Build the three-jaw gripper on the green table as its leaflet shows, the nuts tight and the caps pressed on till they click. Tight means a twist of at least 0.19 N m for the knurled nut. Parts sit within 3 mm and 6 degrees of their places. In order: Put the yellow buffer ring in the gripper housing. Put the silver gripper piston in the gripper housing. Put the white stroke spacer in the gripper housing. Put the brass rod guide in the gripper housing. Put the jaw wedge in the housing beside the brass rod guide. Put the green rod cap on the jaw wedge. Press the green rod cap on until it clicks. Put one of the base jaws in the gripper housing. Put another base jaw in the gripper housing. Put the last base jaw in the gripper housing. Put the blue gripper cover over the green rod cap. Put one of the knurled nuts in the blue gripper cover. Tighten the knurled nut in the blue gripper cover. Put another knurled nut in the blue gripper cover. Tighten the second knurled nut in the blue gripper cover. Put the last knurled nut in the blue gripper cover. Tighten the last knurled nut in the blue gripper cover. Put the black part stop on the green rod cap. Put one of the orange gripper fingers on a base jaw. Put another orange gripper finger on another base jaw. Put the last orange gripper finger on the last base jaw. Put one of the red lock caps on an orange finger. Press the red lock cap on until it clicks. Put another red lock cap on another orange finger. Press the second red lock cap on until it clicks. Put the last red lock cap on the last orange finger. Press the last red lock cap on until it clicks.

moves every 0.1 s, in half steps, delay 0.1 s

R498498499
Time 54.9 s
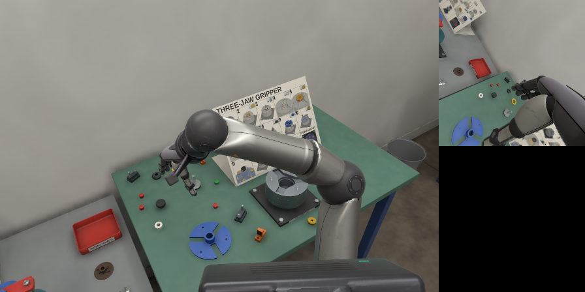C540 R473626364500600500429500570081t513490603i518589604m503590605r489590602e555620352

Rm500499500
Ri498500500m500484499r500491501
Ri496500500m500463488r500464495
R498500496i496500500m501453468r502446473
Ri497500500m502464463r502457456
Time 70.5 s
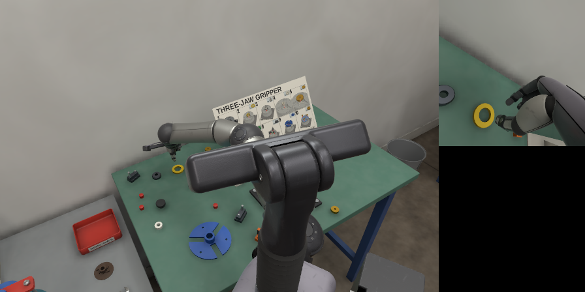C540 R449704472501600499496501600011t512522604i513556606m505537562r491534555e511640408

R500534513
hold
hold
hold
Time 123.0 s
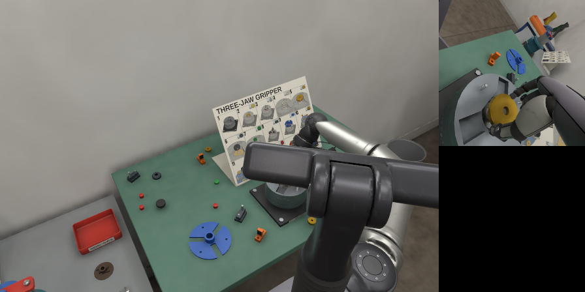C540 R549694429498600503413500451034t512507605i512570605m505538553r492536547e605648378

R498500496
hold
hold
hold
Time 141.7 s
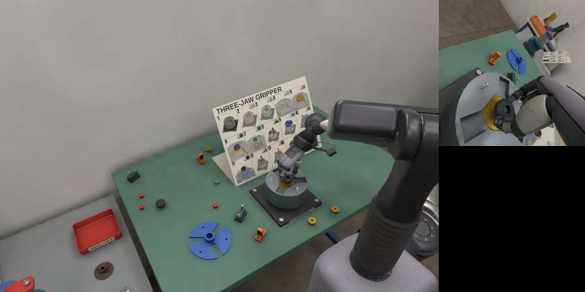C540 R549695429498600502413500450018t513519604i512561605m505538553r492537547e630645401

R500510497
R498510499
R498510499
R498510499
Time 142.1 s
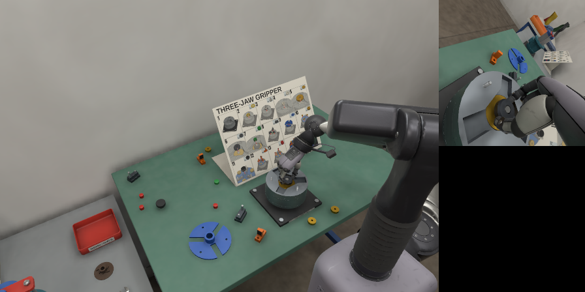C540 R549697429498600502413500450018t513519604i512561605m505538553r492537547e630646401

R500508497
R500506497
hold
hold
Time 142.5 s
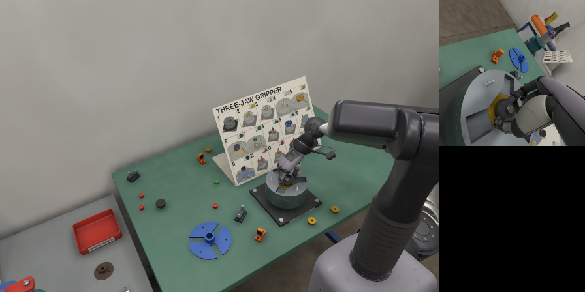C540 R549698429498600502413500450018t513519604i512561605m505538553r492537547e630646401

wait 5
R500500497t500506499i501493499
Rt501500500i500499500
Rt500498500i500502500
Rt500497500i500503500
Rt500497500i500504500
R498500499t500493500i500508500m500499502r500499502
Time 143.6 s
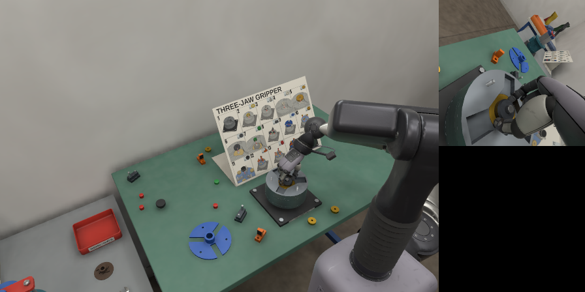C540 R549698429498600502413500450021t513516604i512563605m505538553r492537547e630646401

Rt500492500i500509500m500499506r500499504
Rt500492500i501508500m500499507r500499504
Rt500491500i501505500m500499506r500499505
Rt499490500i500505500m500500504r500499504
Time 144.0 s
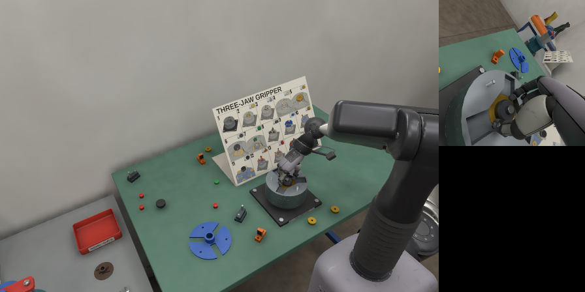C540 R549698428498600502413500450025t513514604i513568605m505536559r492535551e630646401

Rt499489500i500505500r500499504
Rt498489500i499506500m500501502r500499502
Rt498488500
Rt498487500
Rt498486500i499507500
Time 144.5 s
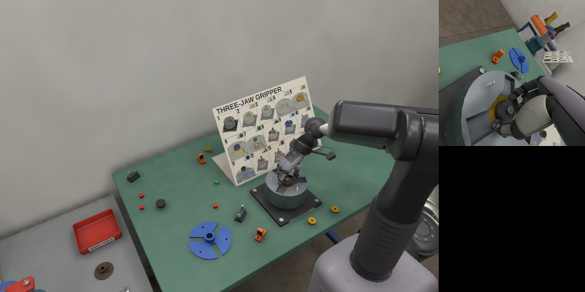C540 R549698428498600502413500450027t514513604i513568606m505537562r492534555e630646401

hold
Rt497486499i499508499
Rt497485499
Ri499509499
Rt497484498
R500498503t497483498i499510499
R500494503i499511499
R499484504t497482498
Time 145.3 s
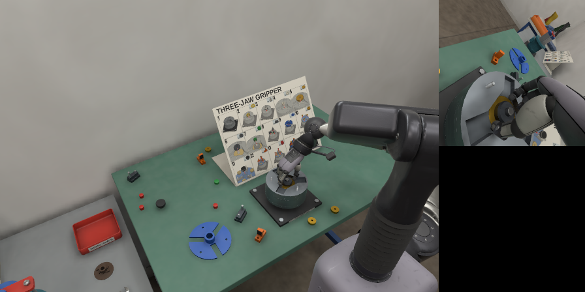C540 R549698428499600502413500450029t513511604i513568605m505537562r492534555e630646401

R500474506i499511499
R498462506500500500500t498493500i499500500
R498452506t498502500i500492500m500500498r500500498
R497456500497500497500t500515500i501483499m500500497
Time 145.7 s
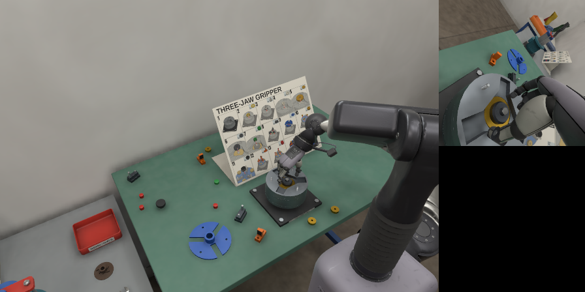C540 R549693429499600502413500450036t512504604i512569605m505537562r492534555e630644401

R497460497497500497500r500500497
R498470496497500497500t500498500i500506500m500500502r500500502
Rt500494500i500511501m500500502
Rm500500502
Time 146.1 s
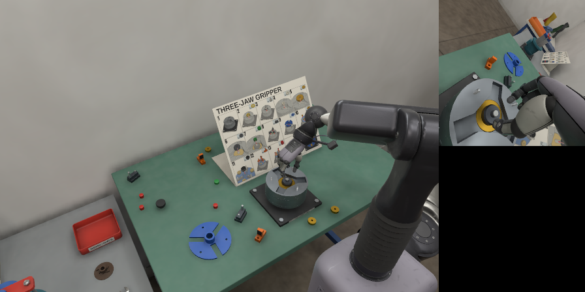C540 R549688429500600501413500450027t513511605i513566605m505537562r492534555e629642401

Ri500504500
R498498499
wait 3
R478496505500510500500
R454492511500520500500t500505500i500496500e476498513
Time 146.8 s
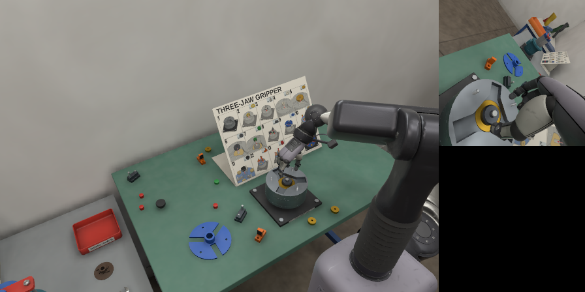C540 R549687429500600500413500450031t513509604i513570605m505537562r492534556e629642401

R420492521500536500500t500506500i500495500
R392498526500548500500i500495500
R372502531500556500500t500504500i500496500
R365506530502558501500t500499500i499500500
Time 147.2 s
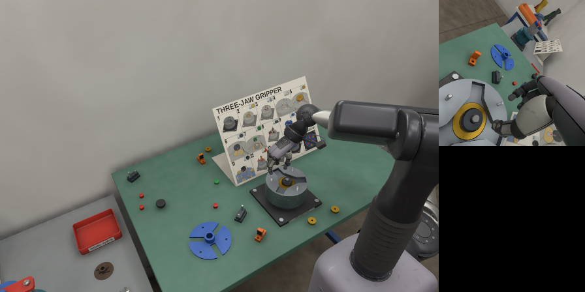C540 R536687432501600500405501469024t513514604i513565605m505537562r492534556e619640406

R363508529502560501500t500504500i500496500r500500499
R363510526502560501500t500502500i500498500r500500499e392474519
R361512519502560501500t500503500i500497500e383472512
R362518512502560501500t500508499i501492499m500500498r500500499e378472502
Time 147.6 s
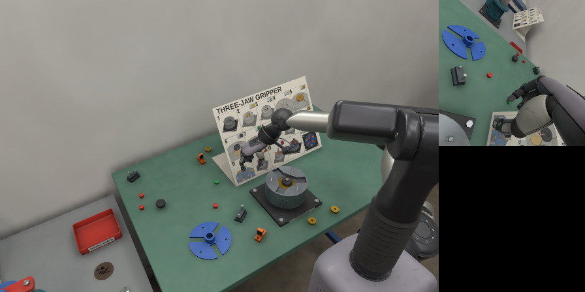C540 R514689437501600499400501503020t513517604i513562605m505537562r492534555e601635409

R370528506503560503500t500502500i500499500m500500501r500500501
R383538506503562503500t500499500m500500501
R415546523503564503500
R447554544502566501500
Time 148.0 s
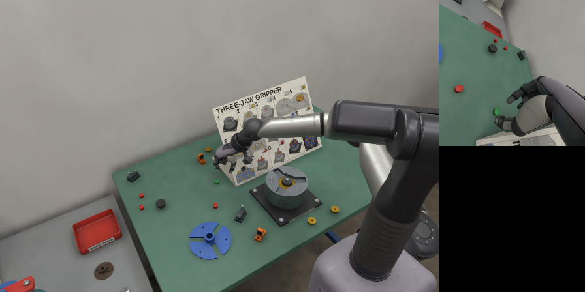C540 R493694439501600499407501536016t513519604i513560605m505537562r492534556e581631407

R475564558502562501500
R491570560502554501500e437530491
R497566547503538500500e457536495
R500554531503522500500
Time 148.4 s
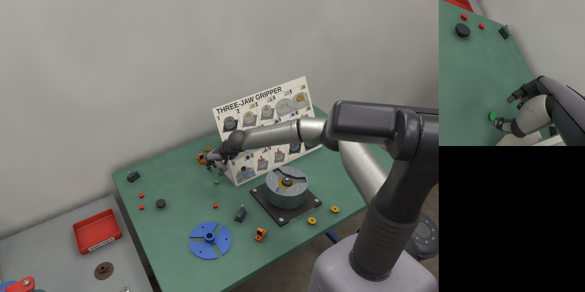C540 R488704448500600499424501565018t513518604i513561605m505537563r492534556e570634405

R501534514
R502516504502504501500
hold
hold
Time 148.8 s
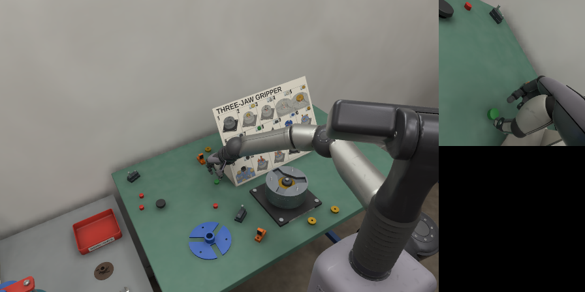C540 R488710451500600500429500570018t513518604i513561605m505537563r492534556e568637405

hold
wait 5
R500508497
R500520494
R500528494
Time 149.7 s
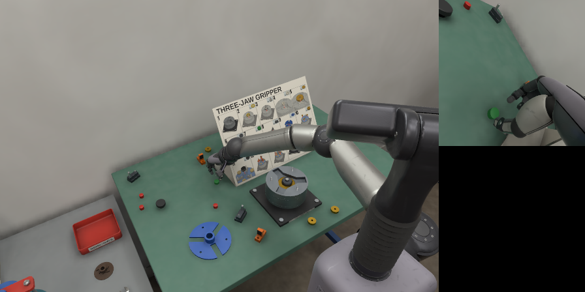C540 R488711451500600500429500570018t513518604i513561605m505537563r492534556e567638405

R500530494
R500526497
R500522497501500498500
R500516497
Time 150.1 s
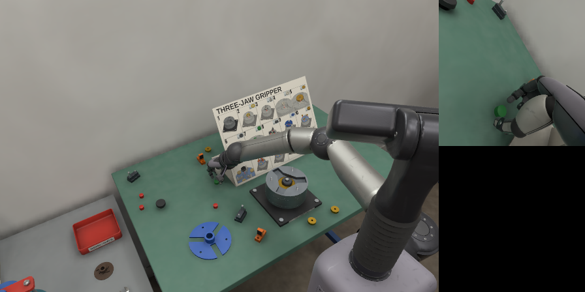C540 R488716450500600500429500570018t513518604i513561605m505537563r492534556e566640405

R500512497
hold
hold
hold
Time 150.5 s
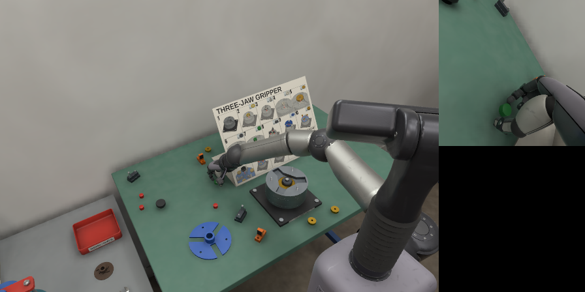C540 R488718450500600500429500570018t513518604i513561605m505537563r492534556e566641405

Rt500504500i500497500
Ri500496500
Rt500504500
Rt500504500i500496500
Rt500504500i500496500
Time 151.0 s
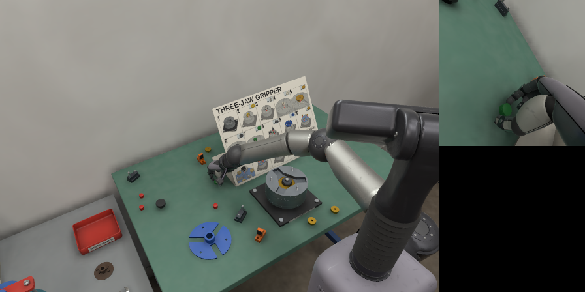C540 R488718450500600500429500570013t513522604i513557605m505537563r492534556e565641405

hold
Rt500503500i500496500
R500498497t500504500i500496500
Rt500499500i500499500
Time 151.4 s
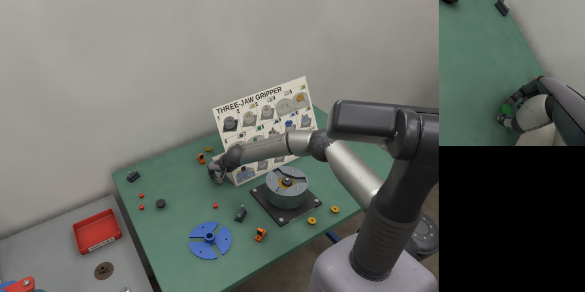C540 R488718450500600500429500570008t513525604i513554605m505537563r492534556e566641405

Rt500504499i501496499m500500499r500500499
Rt500509497i501491497m500500497r500500497
Rt501513496i502489496
Rm500500497
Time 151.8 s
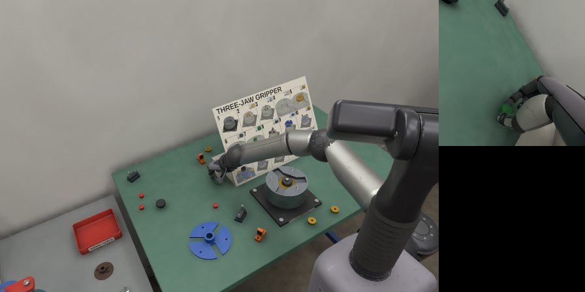C540 R488718450500600500429500570006t513526604i513552605m505537561r492534554e566640405

R500492497t501512496i501489496m500500497r500500498
R500486497t501508498i500493498r500500498
R500476497t501504499i500497499m500500497r500500498
R500468497r500500498
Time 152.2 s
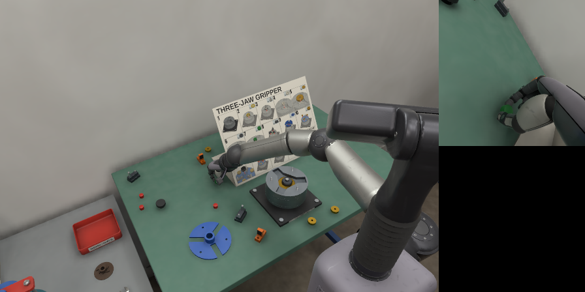C540 R488717450500600500429500570005t513527604i513552605m505537558r492534551e566639405

R500466497m500500498r500501498
R500468497
R500476497
hold
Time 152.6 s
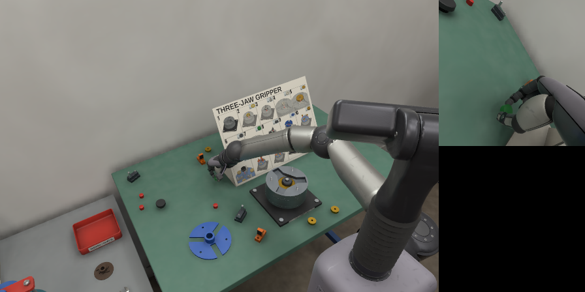C540 R488712450500600500429500570005t513527604i513553605m505537555r492535549e567637405

hold
hold
hold
R501478493
R504456483500496500500
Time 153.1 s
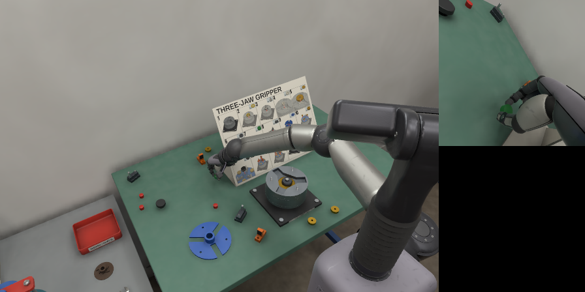C540 R488711450501600500429500570005t513527604i513553605m505537555r492535549e567636405

R512430461500490500500e538450498
R525416440500482500500
R546414429500478500500
R567420426501476498500t501506499i501494499
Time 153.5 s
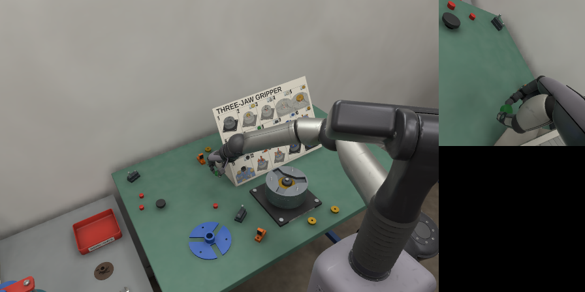C540 R491700444500600501425500566005t513527604i513553605m505537555r492535549e575626404

R590436437501480498500t501507498i501493498m500500499r500501499
R608450449501484498500t501508498i501491498e624456489
R620464465498488499500t501509497i501490497m500501498r500501498
R627474476498490499500t501510497i502489497
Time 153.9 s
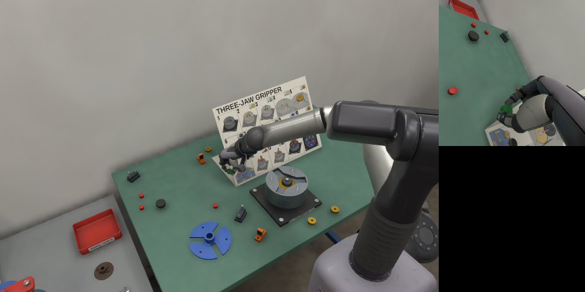C540 R506690435500600502418499557005t513527604i513552605m506537554r492536548e595617402

R629482483498492499500t501511496
R631486484500494497500i502489496
R630488482500494497500
R627494479t501511497e638546460
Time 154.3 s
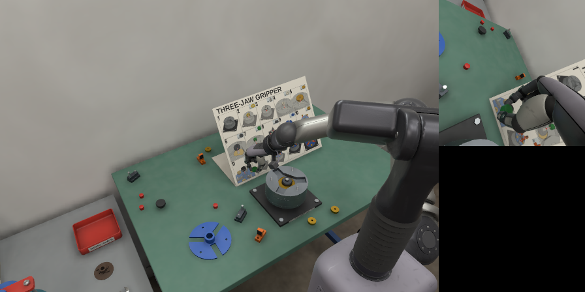C540 R527686432501600502416499554004t513528604i514551605m505538553r492536547e617618398

R616506477498494499500e626560459
R597520477
R562534482501496498500
R532540487
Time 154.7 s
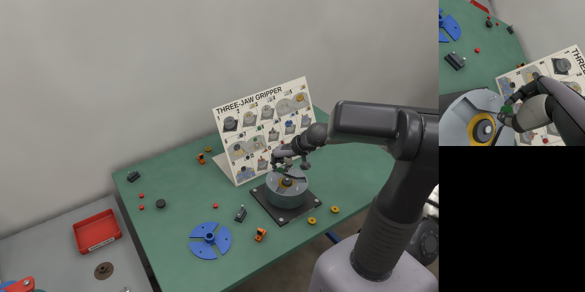C540 R546688429500600502414499551004t513528604i514551605m505538553r492536547e635627392

R509530495t502509497i501491497
R501516498498500499500t502505499i500495499
Rt501504499i499497499m500500501r500500501
Rm500499501
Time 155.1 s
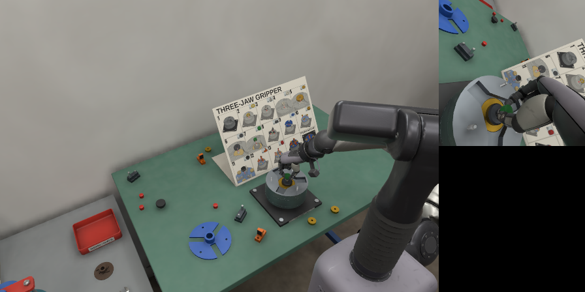C540 R548692428501600502414500551005t514527604i513552605m505538553r492536547e636629392

Rm500499502
Rr500499501
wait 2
R498500499
hold
R496500499
hold
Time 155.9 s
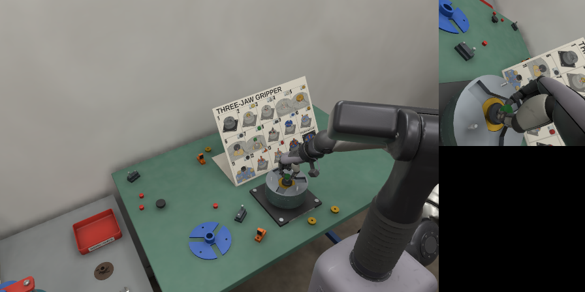C540 R549693428501600502414500551005t514527604i513553605m506537555r492535549e636629392

hold
hold
hold
R500500497501500498500
R501502496504500498500
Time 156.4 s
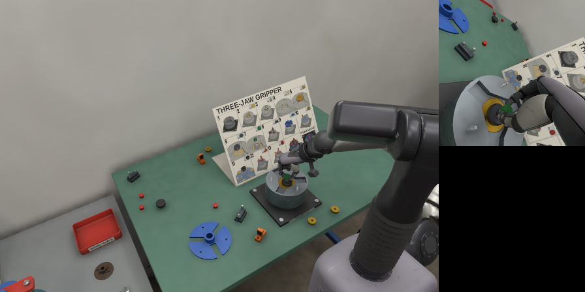C540 R548693428501600502414500551005t514527604i513553605m506537555r492535549e636628392

R502502494
R501504496
R500504497
R498506499
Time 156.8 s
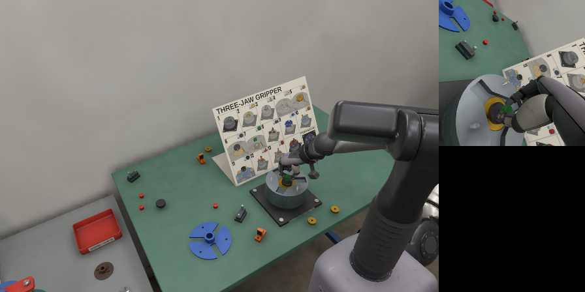C540 R549693428502600503414500551005t514527604i513553605m506537555r492535549e636629392

R498506499
R498506499
R498506499
Rt499504499i501494499r500500501
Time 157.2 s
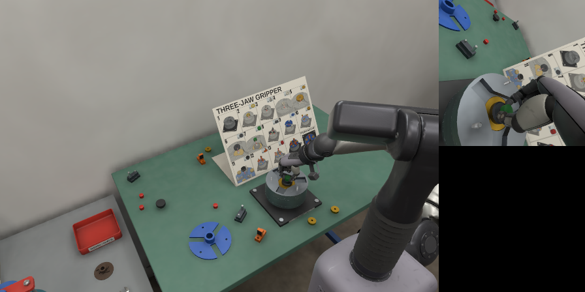C540 R549694428502600503414500551005t514527604i513553605m506537555r492535549e636629392

R498504499
hold
hold
hold
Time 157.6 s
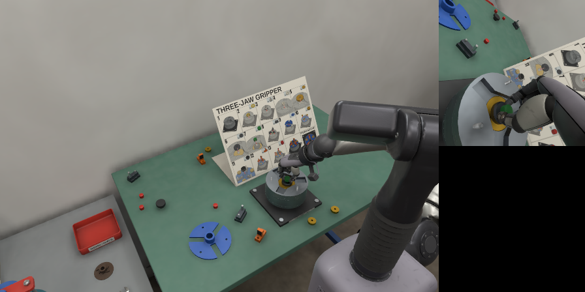C540 R548695428502600503414500551005t513527604i513552605m506537555r492535550e636629392

R501500498t500503499i500496499
Rt500501500i500499500
Rt500499500i500501500
Rt500498500i500502500
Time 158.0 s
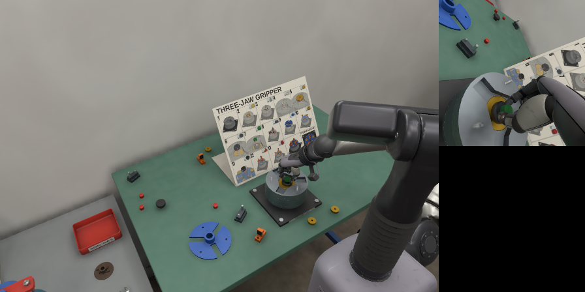C540 R549695428502600503414500551006t512527604i513554606m506537555r492535550e636629392

Rt500496500i500503500
Rt500495500i500504500
Rt500493500i500507499m500500502r500499503
Rt500494500i500508499r500499504
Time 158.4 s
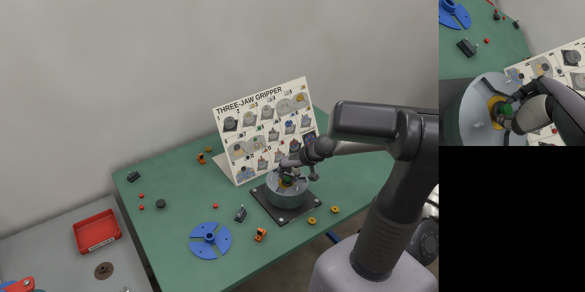C540 R549695428502600503414500551013t512522604i513558605m506537556r492535550e636629392

Ri500504500m500500505r500499504
Rm500500505r500500503
R498496499i500499500r500500502
R497488497i500499500m500500502
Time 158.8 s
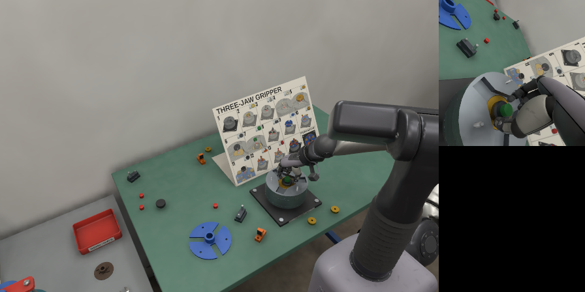C540 R549695428502600503414500551019t512518604i513562605m506537561r492534555e636629392

R496478499m500500501
R489472507499500502500
R482474516496500502500
R475484523495500503500
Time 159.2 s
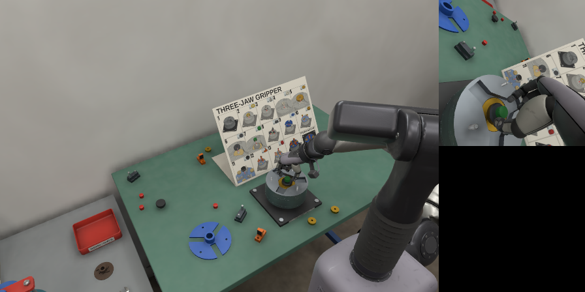C540 R548691429501600503414500551019t512518604i513562605m506537562r492534555e635627392

R474496525495500503500
R479504519
R489508509
R496510502
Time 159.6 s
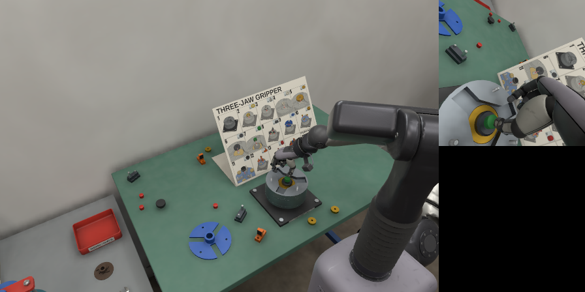C540 R544692432500600500414500551019t512518604i513562605m506537562r492534555e631626395

R498510499500500500500
R498512499
R498512499
R498516499
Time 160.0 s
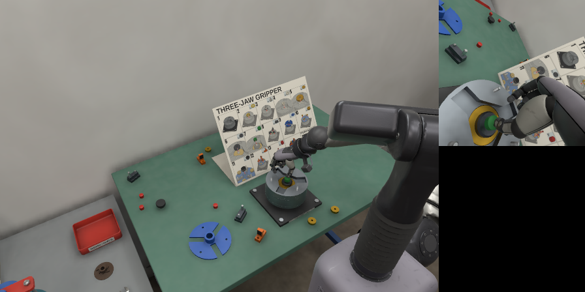C540 R544692432500600500414500551020t512517604i513562605m506537562r492534555e630626395

R500518500t501500501
R500516500t501499501
hold
Rt502499501
hold
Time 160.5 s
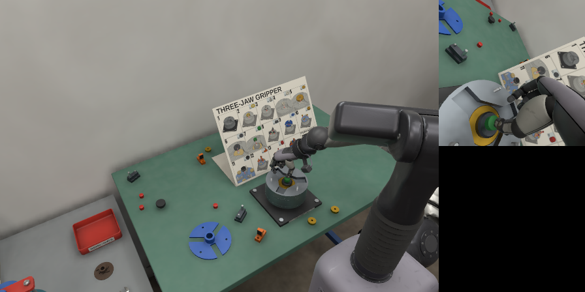C540 R544693432500600500414500551019t512518604i513562605m506537562r492534555e630626395

hold
R500508500
R500498500
R500488500t503498501
R498478499
R500470497t501499500e509502495
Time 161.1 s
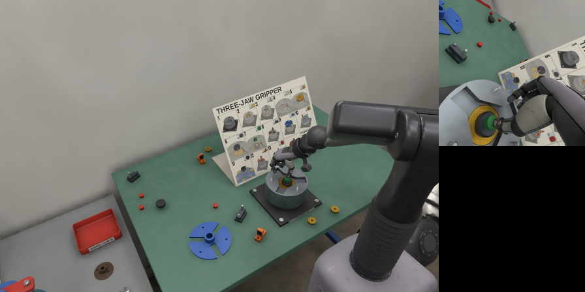C540 R544692433500600500414500551021t514516605i513562605m506537562r492534555e630625395

R500472497t499501499
R498482499
hold
R498496499t499500500
